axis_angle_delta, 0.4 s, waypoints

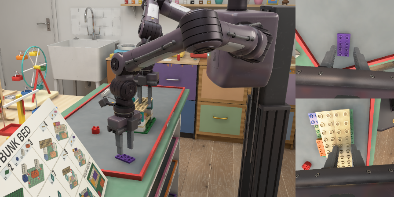R 399 -29 119, 0 0 -100, -95 31 0, 28. L 480 244 48, 0 -1 -100, -68 -73 1, 39. Base. Camera 469 1173 530, -7 -95 -32, -100 7 0

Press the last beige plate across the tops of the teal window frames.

right position: 0.0 -0.1 0.4; rotation: -0.87 0.34 -0.35 0.1; gripper: 4.0
left position: 0.0 0.0 0.0
base: 0.0 0.0 0.0
